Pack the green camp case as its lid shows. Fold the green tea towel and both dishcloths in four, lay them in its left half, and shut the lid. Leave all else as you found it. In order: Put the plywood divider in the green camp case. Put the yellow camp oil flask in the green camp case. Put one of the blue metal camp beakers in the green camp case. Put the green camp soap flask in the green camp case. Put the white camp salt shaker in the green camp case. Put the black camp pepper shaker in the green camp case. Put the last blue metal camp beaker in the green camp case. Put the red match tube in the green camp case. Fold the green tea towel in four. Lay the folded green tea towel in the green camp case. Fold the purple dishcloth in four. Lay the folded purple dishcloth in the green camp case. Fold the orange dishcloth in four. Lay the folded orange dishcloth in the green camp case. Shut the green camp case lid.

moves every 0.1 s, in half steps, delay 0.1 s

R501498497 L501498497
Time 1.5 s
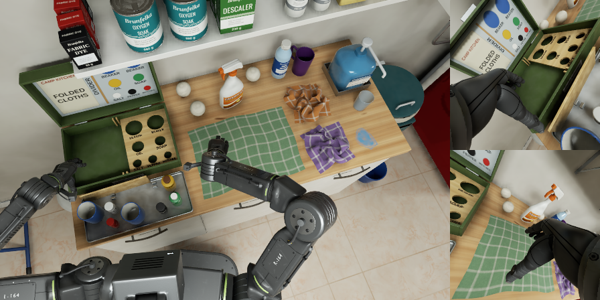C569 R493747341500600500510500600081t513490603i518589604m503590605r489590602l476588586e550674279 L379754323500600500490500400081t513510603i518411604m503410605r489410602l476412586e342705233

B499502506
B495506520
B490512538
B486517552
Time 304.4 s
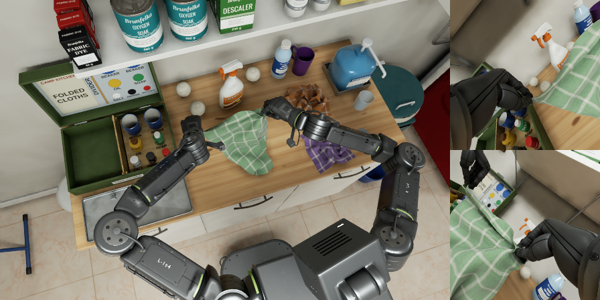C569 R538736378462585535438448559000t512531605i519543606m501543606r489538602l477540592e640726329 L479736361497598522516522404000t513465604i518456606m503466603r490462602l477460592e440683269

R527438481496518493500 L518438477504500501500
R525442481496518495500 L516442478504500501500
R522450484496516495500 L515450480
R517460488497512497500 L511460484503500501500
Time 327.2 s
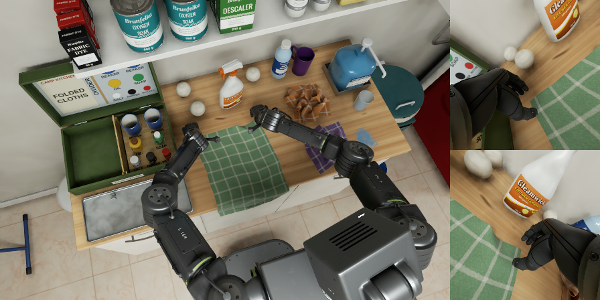C569 R534787396499600501470498596038t513514605i518565606m503564605r489565602l477567592e601723329 L474786377500600501529501404038t513486604i517435606m503435605r489435602l477434592e460707290

hold
hold
hold
R503504497 L503502497
R503508497 L504508494
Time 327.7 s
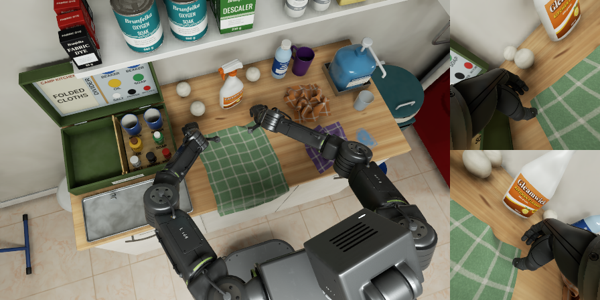C569 R534787396499600502471498596038t513514605i518565606m503564605r489565602l477567592e600723328 L474787377500600501529501404038t513486604i517435606m503435605r489435602l477434592e461708290

R503512497 L506512494501500502500
R503516495 L506516494
R503516495 L506516494
R503516495499498498500 L506516494
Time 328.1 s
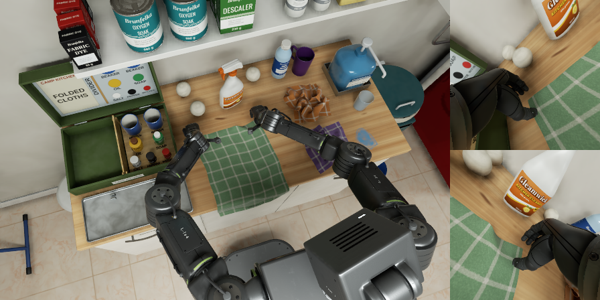C569 R534789396499600502471498596038t513514605i518565606m503564605r489565602l477567592e599723328 L474789377499600502529502404038t513486604i517435606m503435605r489435602l477434592e461709290

R503512497 L507512496
R503508497 L505508496
hold
hold
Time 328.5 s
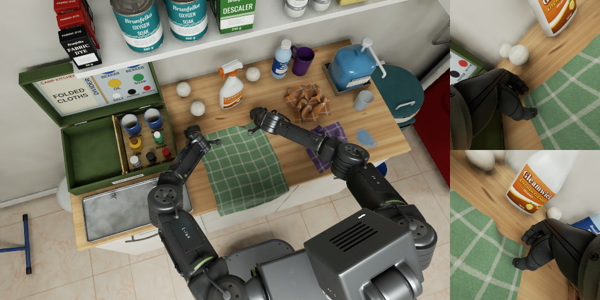C569 R535792396500600501470499595038t513514605i518565606m503564605r489565602l477567592e598724327 L475792376499600502529502404038t513486604i517435606m503435605r489435602l477434592e463711290

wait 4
L503496495
hold
hold
hold
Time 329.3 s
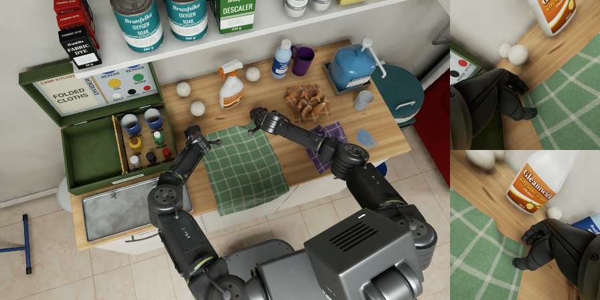C569 R535792396500600501470499595038t513514605i518565606m503564605r489565602l477567592e598724327 L475792376499600502529502404038t513486604i517435606m503435605r489435602l477434592e463711290

hold
R501502497 L501502497
R501504497 L501504497
R501508496 L501506497
R501508497 L501506497
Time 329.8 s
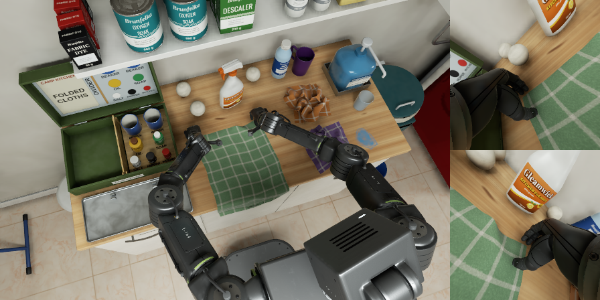C569 R535792396500600501470499595038t513514605i518565606m503564605r489565602l477567592e598724327 L475792376499600502529502404038t513486604i517435606m503435605r489435602l477434592e463711290

R501508497 L501508497
L501510497
Rt501500500
L499508498
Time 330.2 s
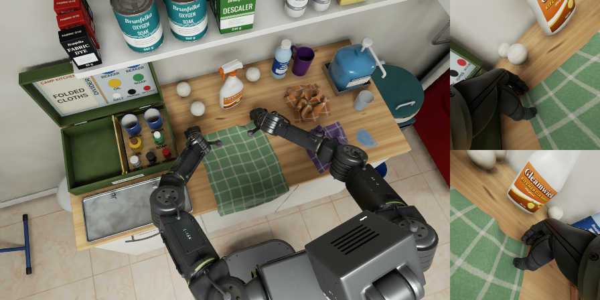C569 R534793395500600501470499595038t512515604i518565606m503564605r489565602l477567592e597724327 L475793376499600502529502404037t512485604i517435606m503435605r489435602l477434592e464711290

L499506498
hold
hold
Lt500502501
hold
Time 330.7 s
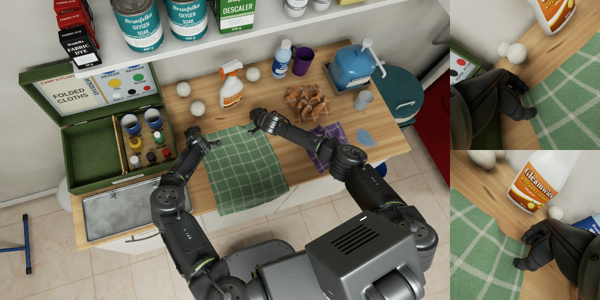C569 R534793395500600501470499595038t512514604i518565606m503564605r489565602l477567592e596724327 L475793376500600501529501404037t512485604i517435606m503435605r489435602l477434592e464712290

Rt502500501
hold
Rt501502500i500497499m500498500r500498500l500498500 Lt500498500i500503500m500503500r500502500l500502500
Rt501505500i500494500m500495500r500496500l500495500 Lt500495500i500506500m500505500r500505500l500504500
R501506497r500495500 Li500506500m500505500
Ri500496500m500495500r500496500l500495500 Lt500495500i500506500m500505500r500505500l500504500
Rt501505500i500494500m500495500r500496500l500495500 Lt500495500i500506500m500505500r500504500l500504500
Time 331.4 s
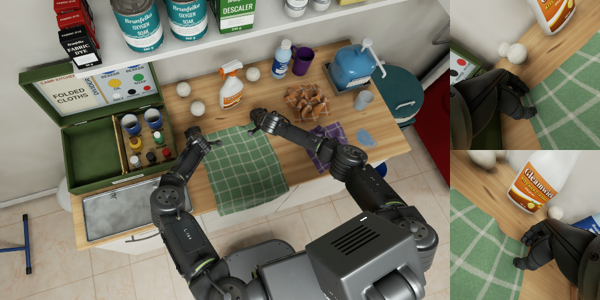C569 R534793395500600501470499595033t512515605i518560605m503560605r489561602l477563592e596724327 L475793376500600501529501404032t512484605i517440606m503440605r489439602l477437592e464711290

Rt501505500m500495500r500496500l500495500 Lt500494500i500506500m500505500r500504500l500504500
R502508499t501506500i500495500m500495500r500496500l500495500 Li500507500m500505500r500504500l500505500
Ri500494500m500495500r500496500l500495500 Lt500493500i500507500m500505500r500504500l500505500
Rt501504500i500494500m500495500r500496500l500495500 Lt500492499i500507499m500505500r500504500l500506500
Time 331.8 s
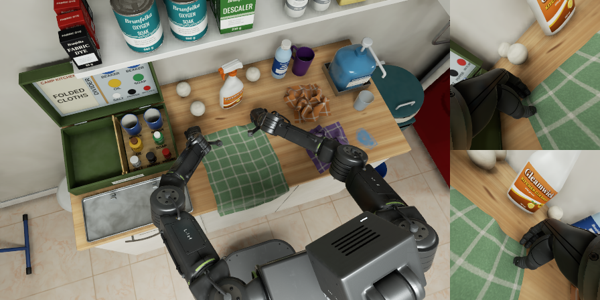C569 R534793395500600501470499595026t512516605i517554605m503555605r489556602l477557592e597724327 L475792376500600501529501404023t512482605i517448606m503446605r489444602l477442592e464711290

Rt501502500i500494500m500495500r500496500l500494500 L500506500t500492499i500507499m500505500r500504500l500506500
R501508502i500494500m500495500r500496500l500494500 Lt500497499i500506500m500505500r500504500l500506500
Ri500494500m500495500r500496500l501494500 Li500505500m500505500r500505500l500506500
Ri500493499m500495500r500496500l501494500 L499508498m500506500r500505500l501506500
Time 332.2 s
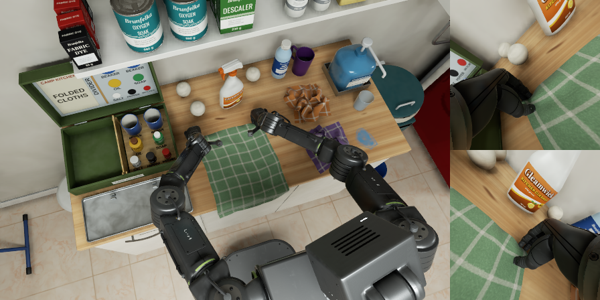C569 R534793395500600501470499595019t512516605i518548606m503549605r489552602l476550592e597724327 L475792376499600502529502404013t512479605i517455606m503451605r489449602l476449592e464711290

Ri500493498m500495500r500496500l500494500 Li500499500m500506500r500505500l501506500
Ri500493498m500494500r500496500l500494500 L501508497i500499500m500506500r500505500l500506500
R503506497m500494499r500496500 Lm500506499r500505500l500505499
Rt501508499i500499499m500499499r500494500 Lt501491499i500504499m501502499r500507500
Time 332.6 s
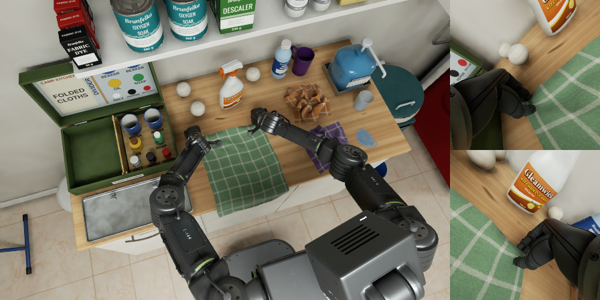C569 R534793395500600501470499595015t512515605i518542605m503543606r489547602l476542592e596724327 L475792376499600502529502404010t512480605i517459605m503457606r489455602l477457592e464711290

Rt501514498i499496499m500499499r500493500 Lt502486498i500506498m501502498
R502508499t502519497i499494498m500498499 Lt502484497i500507497m501502498
L501506496m500502499
Rt501511497i499495498m500497499 L501506496t501488497i499507497m500502499
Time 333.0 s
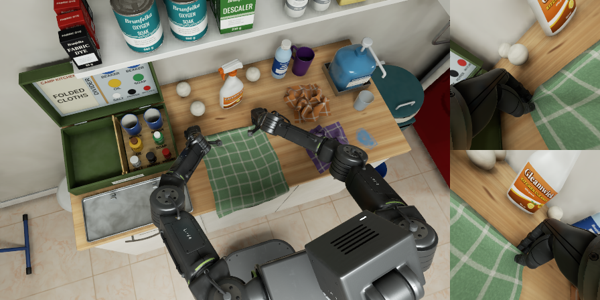C569 R534793395500600501470499595003t512524604i517539604m503540605r489540602l477540592e597724327 L475792376499600502529502404003t513476605i518461605m504460605r489461602l477460591e464711290

Rt501511497
Rm501497499
Ri500495498 L501508496t501489497m500503499
hold
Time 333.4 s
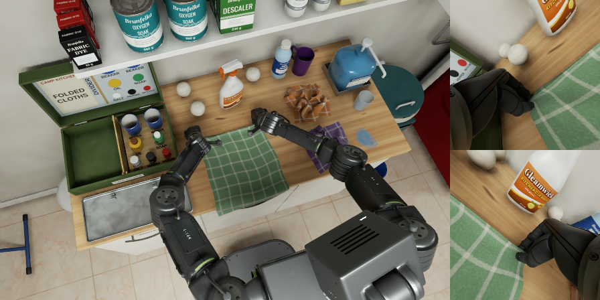C569 R534793395500600501470499595001t512525604i517539604m503539604r489539602l477540592e597724327 L475792376499600502529502404001t513474604i518461605m504460605r489462602l477460591e464711290

hold
Lt501488497m500503499
R501508497
hold
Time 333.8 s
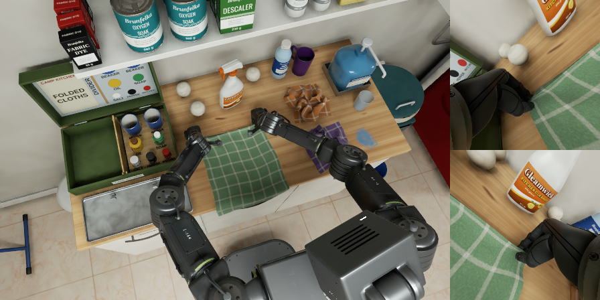C569 R534793395500600501470499595001t513525604i518539604m504539605r489539602l477540592e597724327 L475792376499600502529502404001t512474604i518461605m503461605r489462602l477460591e464711290

hold
R502506499 Lm501503499
hold
hold
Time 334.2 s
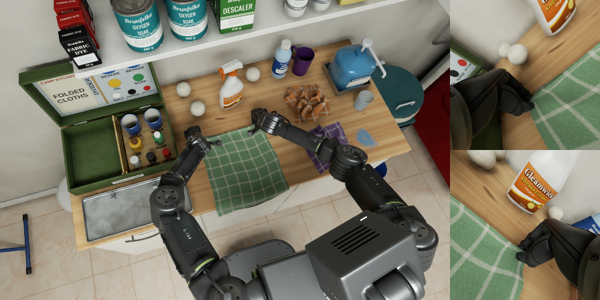C569 R534793395500600501470499595001t513525604i518539604m504539605r489539602l477540592e597724327 L475792376499600502529502404001t512474605i518461605m503461605r489462602l477460591e464712290

hold
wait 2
R503498495t502518495i499491496m500495498 L501498496t502481493i498510495m500505497
R504488492t503526490i498487493m500493497 L501488491t503473488i497514492m500507496
R506478492t503527489i497486493 L503480491t503473488
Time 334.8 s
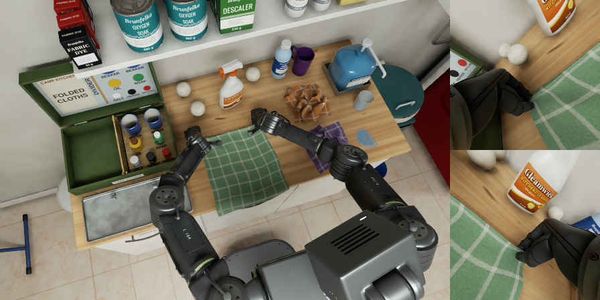C569 R534792395500600501470499595000t513526604i519538604m504538605r489539602l477540592e597724327 L475792376499600502529502404000t513473604i518461604m504461605r489462602l477460591e463711290

R505472490t503528489m501493496 L503472489i497514493
R504468488 L504468488
R504470488t503528488 L504470488t503474489
R504478492 L504480492i497515492m499509495
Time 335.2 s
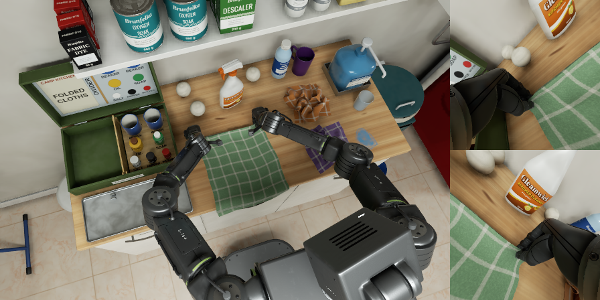C569 R535788394500600501470499595000t513527604i518539605m505539605r489539602l477540592e601724328 L476788375499600502529502404000t513472604i518461604m505461605r489462602l477460591e460709288

L501490496
Lt503473488
hold
hold
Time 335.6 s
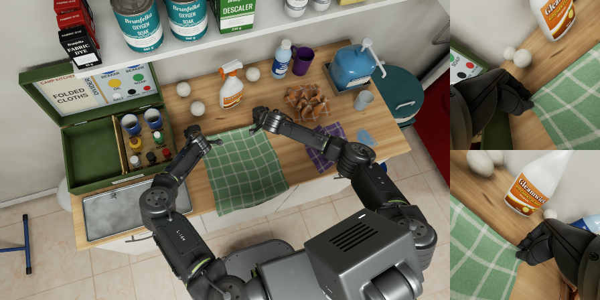C569 R535786394500600501470499595000t513527604i519539605m506539605r489539602l477540592e603724328 L476786374499600502529502404000t513472604i518461605m505461606r489462602l477460591e458708288

hold
R502488493503500501500 L504488494
R503476491 L506476492503500501500
R506462487503500503500 L507462489504502501500
R508452487505498503500 L506452485505502503500
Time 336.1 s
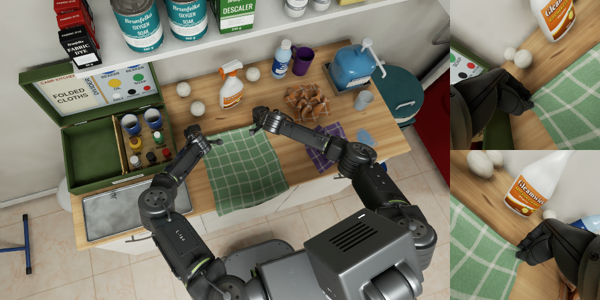C569 R535785393500600502470498595000t513527604i519539605m506539605r489539602l477540592e604723328 L476785374499600502529502404000t513472604i518461605m505461606r489462602l477460591e457707287

R510448484 L508446485507502502500e475472489
R510446484505496503500 L508446485
R510446484505498503500 L508446485506504500500
R510446484507498502500 L508448485504504501500
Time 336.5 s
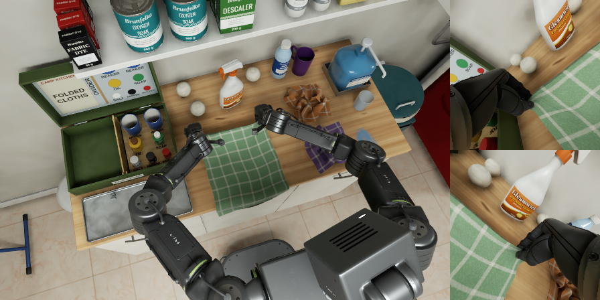C569 R536776391498600505469495595000t513527604i519539605m506539605r489539602l477540592e610722329 L477776372498600506528506404000t513472604i518461605m505461606r489462602l477460591e453703285

R510446484507498502500e526482508 L510446484504504501500
R510446484 L508446485505502503500
R510446484505496503500 L508446485507502502500
R510446484505496503500 L508446485
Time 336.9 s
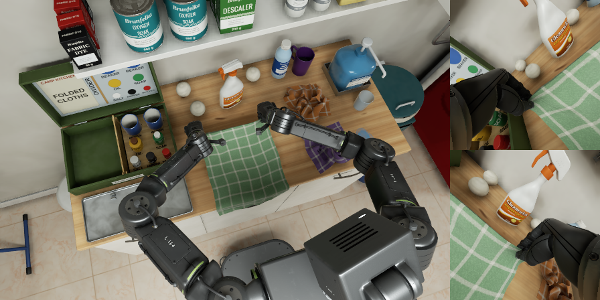C569 R538767389497600509468491594000t513527604i519539605m506539605r489539602l477540592e616719330 L478767370497600509526509404000t513472604i518461605m505461606r489462602l477460591e448698282

R510448484505496503500 L508448485504502501500
R510446484505498503500 L510446486504504501500e487474492
R510446484505498503500 L508446485507504502500e486474490
R510446484505498503500 L508448485
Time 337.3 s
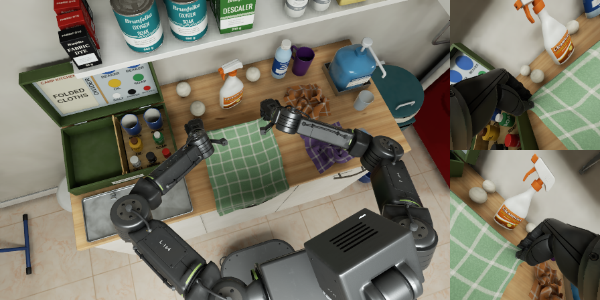C569 R539757386495599512466487593000t513527604i519540605m506539605r489539602l477540592e620717330 L479757368497599512525513404000t513472604i518461605m505461606r489462602l477460591e445695279

R508450485504498501500 L508452485504502501500
R506456487504498501500 L506456487504502501500
R507466489 L505466490
R506476492503498501500 L504474492
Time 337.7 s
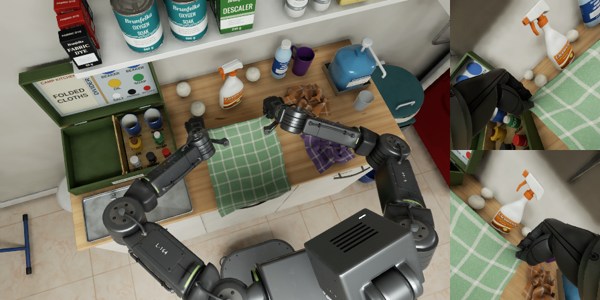C569 R541749384494599515465484592000t513527604i519540605m506539605r489539602l477540592e623714331 L481749365496599516523516404000t513472604i518461605m505461606r489462602l477460591e443691277

R503486495
hold
R501496497
hold
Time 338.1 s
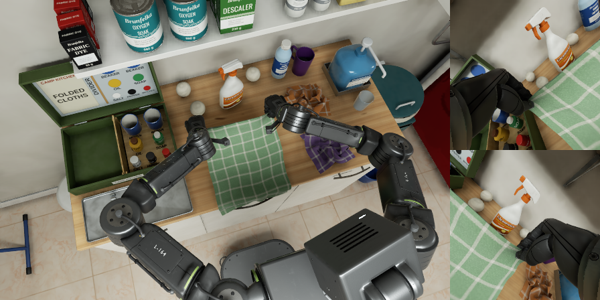C569 R541746383494599516465483592000t513527604i519540605m506539605r489539602l477540592e625713331 L481745365496599516523517404000t513472604i518461605m505461606r489462602l477460591e442690276

hold
hold
L501498497
hold
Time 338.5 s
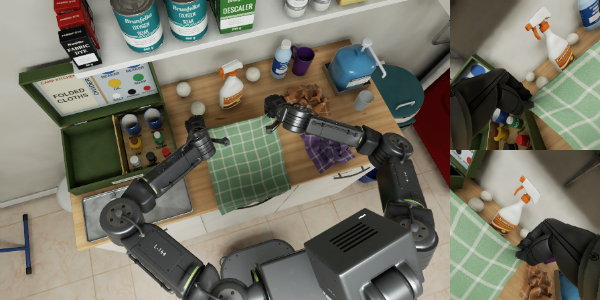C569 R541745383494599516465483592000t513527604i519540605m506539605r489539602l477540592e625713331 L481746365496599516523517404000t513472604i518461605m505461606r489462602l477460591e442690276

hold
hold
R501494502 L501492502503500501500
R500486506503500501500 L500486506
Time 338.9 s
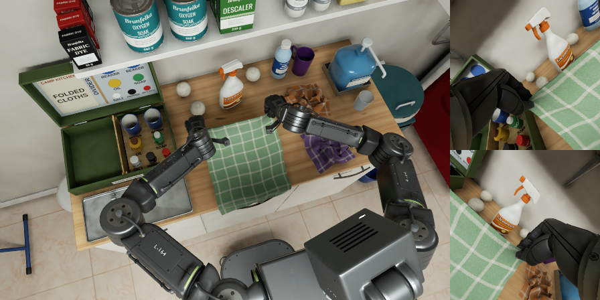C569 R541745383494599516465483592000t513527604i519540605m506539605r489539602l477540592e625713331 L481745365496599516523517404000t513472604i518461605m505461606r489462602l477460591e442690276

R501478510 L499478511504502501500
R501472515503500501500 L498474513
R501470516503500501500 L499470515504500501500
R499470517504500501500e493480511 L499468517
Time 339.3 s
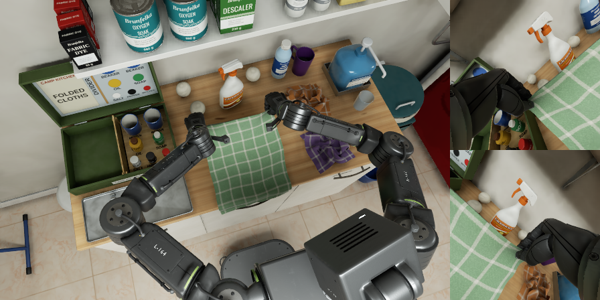C569 R541742385493598517465482592000t513527604i519540605m506539605r489539602l477540592e624712332 L481743367496598518522519404000t513472604i518461605m505461606r489462602l477460591e442689277

R501472515 L499470515504500501500
R501474515 L498474513
R501480510503500501500 L499480509
R500484506 L500486506503500501500
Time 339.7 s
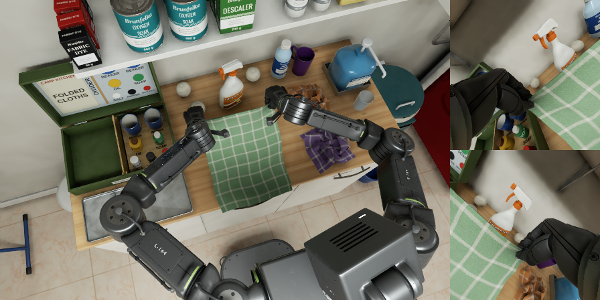C569 R541738389493598519465480591000t513527604i519540605m506539605r489539602l477540592e624709333 L480738370495598520522521405000t513472604i518461605m505461606r489462602l477460591e443687278

hold
hold
L501496497
hold
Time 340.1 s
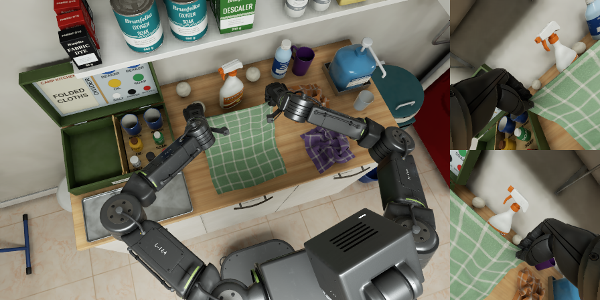C569 R541736390492598520465479591000t513527604i519540605m506539605r489539602l477540592e623708334 L480736371495598521522522405000t513472604i518461605m505461606r489462602l477460591e443686278

hold
hold
hold
hold
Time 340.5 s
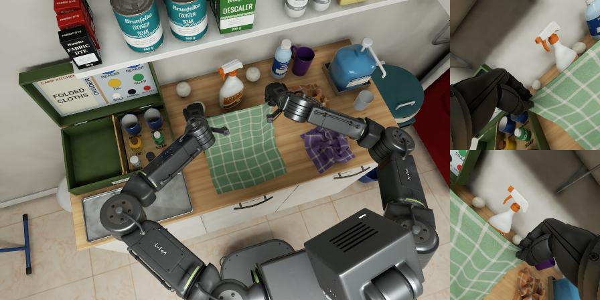C569 R540736390492598520465479591000t513527604i519540605m506539605r489539602l477540592e623708334 L480736371495598521522522405000t513472604i518461605m505461606r489462602l477460591e443686278

hold
hold
hold
hold
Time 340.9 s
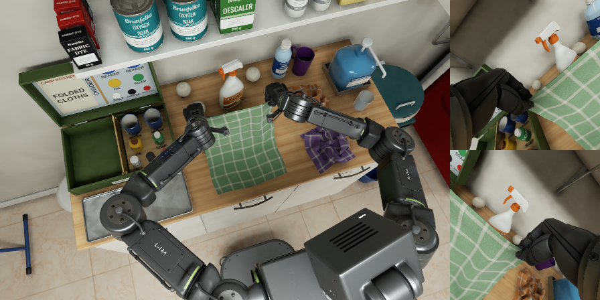C569 R541736390492598520465479591000t513527604i519540605m506539605r489539602l477540592e623708334 L480736371495598521522522405000t513472604i518461605m505461606r489462602l477460591e443686278

R507506489 L505506490e500500500
R510514480 L510516480e500500500
R517526469502500499500 L517526467e496508493
R521532462 L520532460503500501500
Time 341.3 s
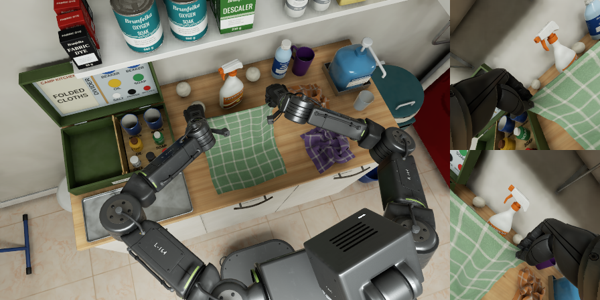C569 R541737389492598520465479591000t513527604i519540605m506539605r489539602l477540592e624709333 L481737370495598521522522405000t513472604i518461605m505461606r489462602l477460591e443686278

R524536456503500501500 L522534457
R523536455503500501500 L521536455
R523538455503500501500 L522538457502500499500
R522540457 L521540455
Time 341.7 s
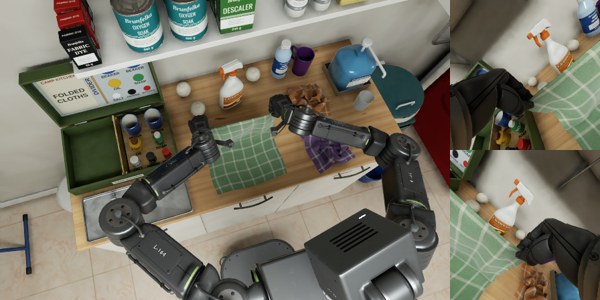C569 R545743382492597521465477591000t513527604i519540605m506539605r489539602l477540592e630713330 L484743363494597522522523405000t513472604i518461605m505461606r489462602l477460591e442690276

R522540457503500501500 L521540455502500499500
R520540458 L519540456503500501500
R520540458503500501500 L520542458
R518542458 L518542458503502501500
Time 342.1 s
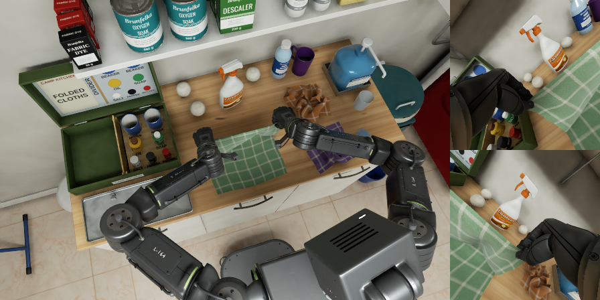C569 R548750375491597523465476591000t513527604i519540605m506539605r489539602l477540592e635717326 L488750356494597523522524406000t513472604i518461605m505461606r489462602l477460591e441695273

R518542458503500501500 L518542458e501524491
R516544459 L516542459502500499500e501522491
R516544459504500501500 L516544459502500499500e501524491
R517544461 L514544460504500501500e503528491
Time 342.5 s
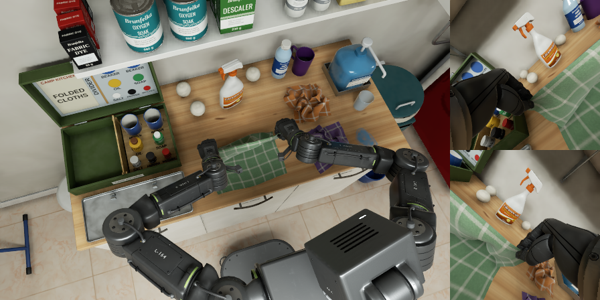C569 R551758368491597524466474590000t513527604i519540605m506539605r489539602l477540592e639720321 L491758349494597525521525406000t513472604i518461605m505461606r489462602l477460591e441699271

R516546459 L514546460
R515546461e515514480 L515544461
R513546462503500501500e512514479 L513546462503500501500
R513546464 L513548462
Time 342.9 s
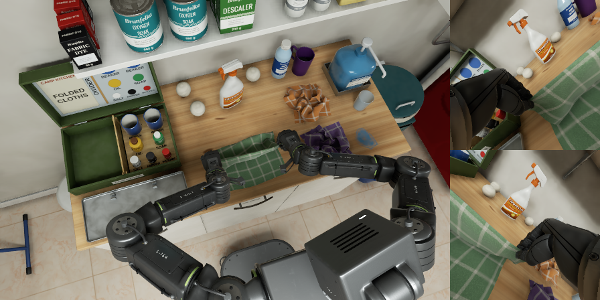C569 R554766361491596525466473590000t513527604i519540605m506539605r489539602l477540592e642724317 L494766342494596526522527406000t513472604i518461605m505461606r489462602l477460591e441704269

R512548465503500501500 L512550465504500501500
R512550465504500501500 L512548465
R510546467 L510546467
R510540472 L510540472503500501500
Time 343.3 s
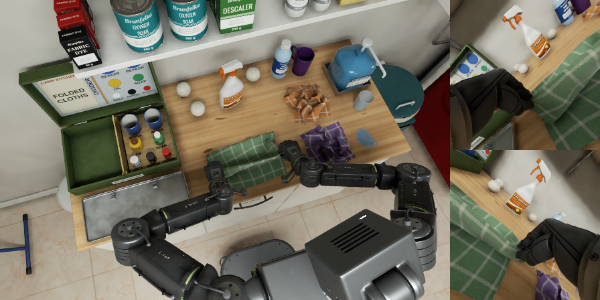C569 R556775355490596527466471589000t513527604i519540605m506539605r489539602l477540592e643727313 L496775336493596528521529407000t513472604i518461605m505461606r489462602l477460591e443710267

R507530477503500501500 L508532479
R505522484 L505522484502500499500
R503512489 L503512489502500499500
L500504494
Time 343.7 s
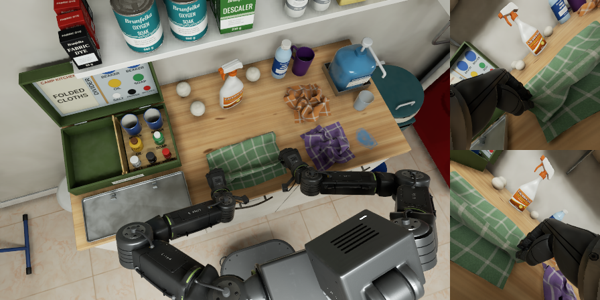C569 R557781351489595529466469589000t513527604i519540605m506539605r489539602l477540592e644730309 L497781332493595529521530407000t513472604i518461605m505461606r489462602l477460591e444714265

hold
hold
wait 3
L500500500
hold
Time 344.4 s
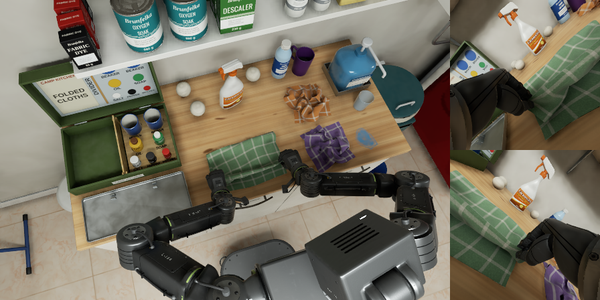C569 R557782350489595529466469589000t513527604i519540605m506539605r489539602l477540592e644730309 L497781332493595530521531407000t513472604i518461605m505461606r489462602l477460591e444715265

R502500499
hold
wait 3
R497486505 L497486505e496488508
R496474514 L496474512e495480510
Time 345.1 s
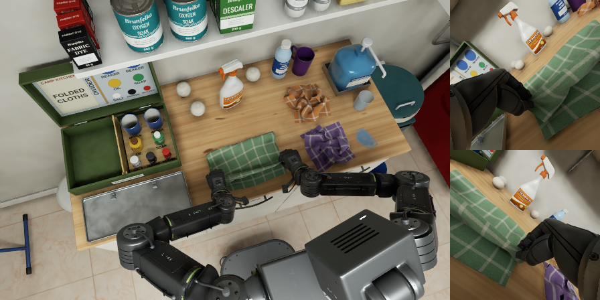C569 R557782351489595529466469589000t513527604i519540605m506539605r489539602l477540592e644730309 L497782332493595530521531407000t513472604i518461605m505461606r489462602l477460591e444715265

R493458523 L492458521
R491448530500498500500 L490448528
R490442533e495474531 L490442533
R490440533e494472532 L490440533
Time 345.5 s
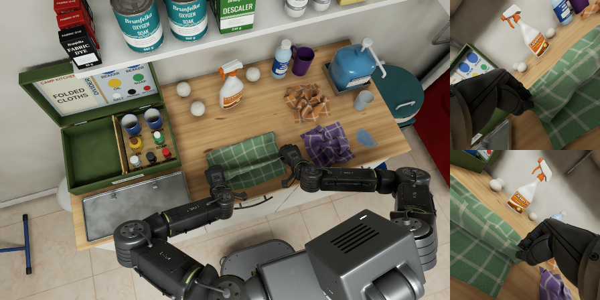C569 R556776354489595529466469589000t513527604i519540605m506539605r489539602l477540592e644728311 L496776336493595530521531407000t513472604i518461605m505461606r489462602l477460591e443711267

R490442533 L490442533
R488442535 L488442535
R488444540 L488446540
R487446542 L487448542e500468519
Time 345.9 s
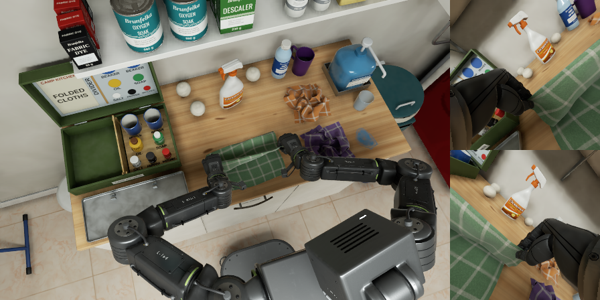C569 R554766361489595529465469589000t513527604i519540605m506539605r489539602l477540592e643724316 L494766342493595530521530407000t513472604i518461605m505461606r489462602l477460591e441706268

R486452547498500501500 L486452547500500500500e501466521
R485454549497500499500 L485454549497500499500e503466522
R484458554497500499500 L483458552e506468523
R484460554497500499500 L484460554497500499500
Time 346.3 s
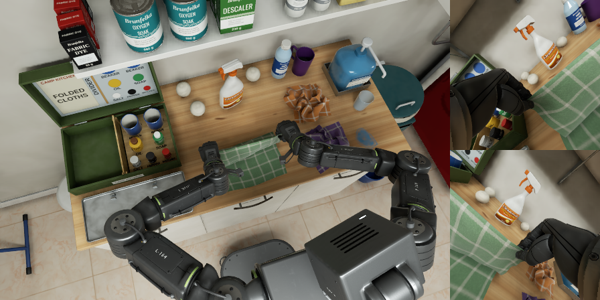C569 R552757369489596528465470589000t513527604i519540605m506539605r489539602l477540592e640720321 L491757350493595529521530407000t513472604i518461605m505461606r489462602l477460591e441700272

R485466556 L483464556497500499500
R483470558497500499500 L483468558
R482478561 L481478559
R482484561e466484524 L482486561
